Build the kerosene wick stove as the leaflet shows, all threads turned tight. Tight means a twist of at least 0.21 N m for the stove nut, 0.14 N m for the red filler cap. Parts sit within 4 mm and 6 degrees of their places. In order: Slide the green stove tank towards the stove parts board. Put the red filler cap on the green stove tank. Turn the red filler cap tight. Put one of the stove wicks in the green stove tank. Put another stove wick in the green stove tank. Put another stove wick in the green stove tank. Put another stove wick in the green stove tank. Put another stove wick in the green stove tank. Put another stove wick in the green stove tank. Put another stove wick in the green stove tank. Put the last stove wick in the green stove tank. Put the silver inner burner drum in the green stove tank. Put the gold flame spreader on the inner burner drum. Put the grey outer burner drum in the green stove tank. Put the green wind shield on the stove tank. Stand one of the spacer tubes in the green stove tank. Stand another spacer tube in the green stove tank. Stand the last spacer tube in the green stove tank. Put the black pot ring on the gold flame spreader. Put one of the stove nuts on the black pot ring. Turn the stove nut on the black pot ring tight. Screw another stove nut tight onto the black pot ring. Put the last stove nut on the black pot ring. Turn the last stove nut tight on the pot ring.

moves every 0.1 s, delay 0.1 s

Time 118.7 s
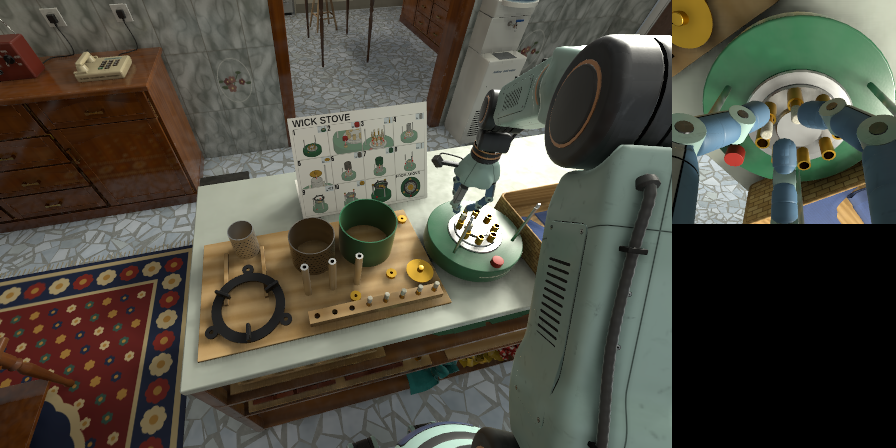C550 R577632379500600501576499565025t500479646i518510646m482511646e560527303 E488550

R458489482499503501500
R459502479500503501500
R460512477500503500500
R460516474499503500500
R461516472499503501500
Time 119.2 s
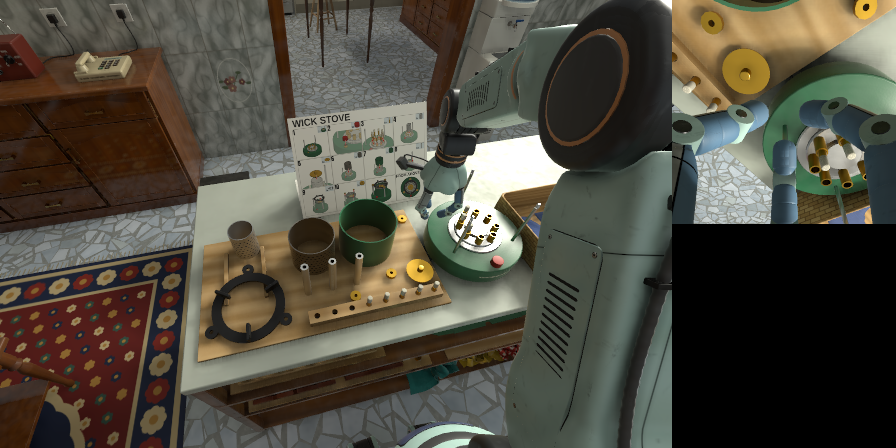C550 R557631370501600501579499561026t500479646i518511646m482511646e552522296 E488550

R462517469500503501500
R465517467500503501500
R467518465500503500500
R470520464500503500500
R473524463499503501500
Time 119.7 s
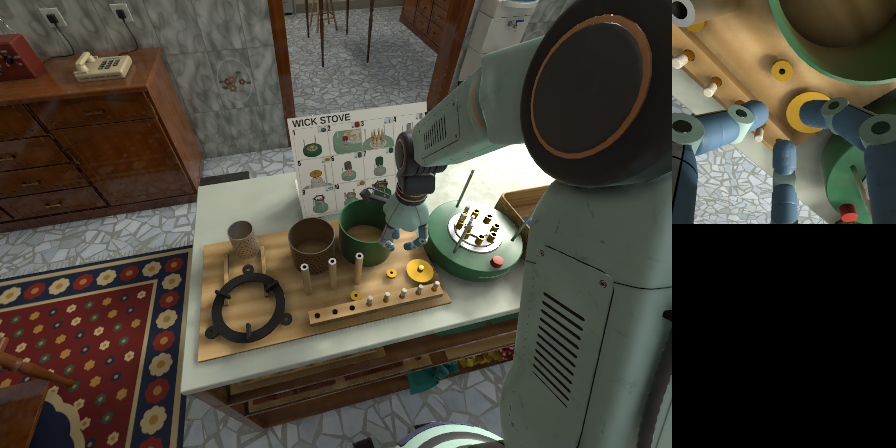C550 R537640353500600501582499557026t500479646i518511646m482511646e545518290 E488550

R476525464499502501500
R479523466500502501500
R483520471
R489514479
R494509487
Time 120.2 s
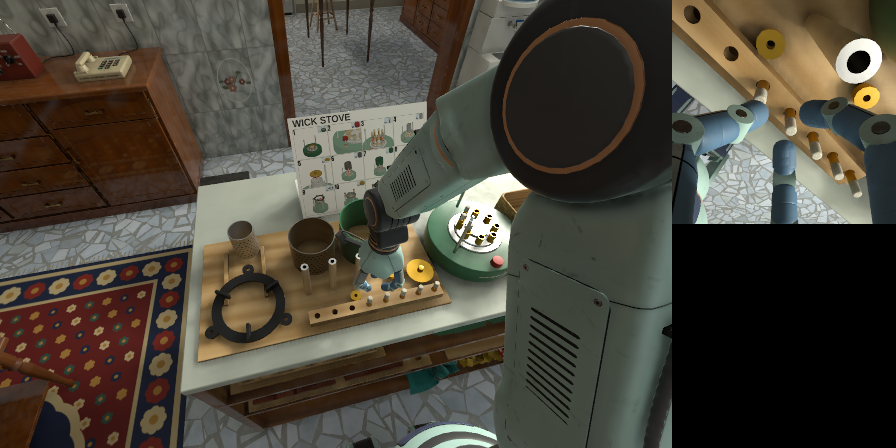C550 R524653334500600501585500553026t500479646i518511646m482511646e540518288 E488550

hold
R499501499
hold
hold
R500505500
R500510500499500499500
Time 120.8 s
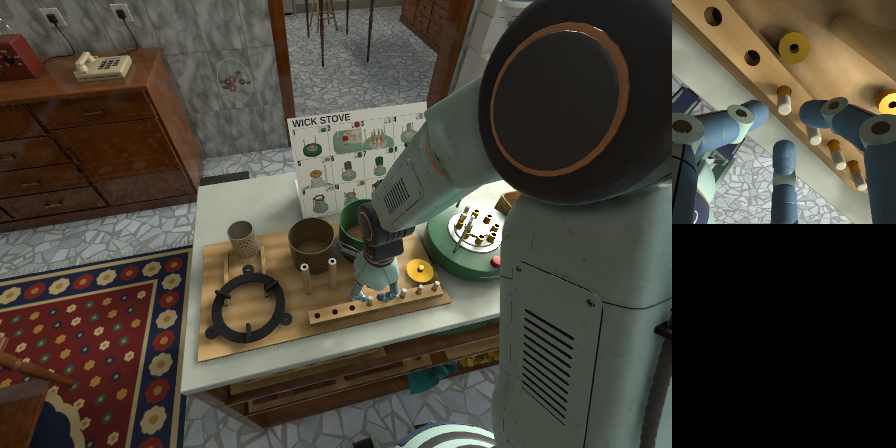C550 R522655331499600500585500553026t500479646i518511646m482511646e539518288 E488550

R500515501
R499517501t500505500i496498500m504497500
R500515500
R500510500t500502500i499499500m502499500
R500505500t500503499i495497498m505497498
